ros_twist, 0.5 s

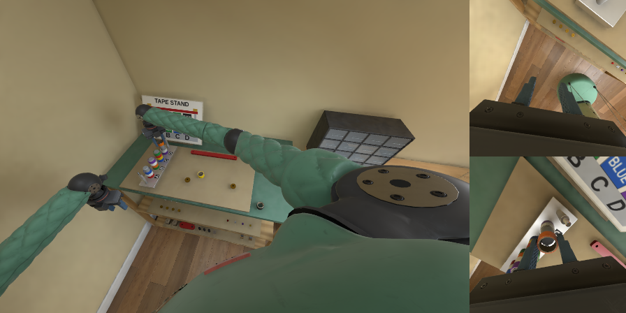R 942 19 943, 0 0 -100, 20 -98 0, 37. L 643 285 912, 0 0 -100, -41 -91 0, 46. Base. Camera 133 -34 1618, 56 -32 -76, -50 -87 1

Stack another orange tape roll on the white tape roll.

right_twist: {linear: {x: 0.001, y: -0.002, z: -0.072}, angular: {x: 0.00, y: 0.00, z: 0.00}}
right_gripper: {position: 0.052}
left_twist: {linear: {x: 0.000, y: 0.000, z: 0.000}, angular: {x: 0.00, y: 0.00, z: 0.00}}
left_gripper: {position: 0.046}
cmd_vel: {linear: {x: 0.000, y: 0.000}, angular: {z: 0.000}}
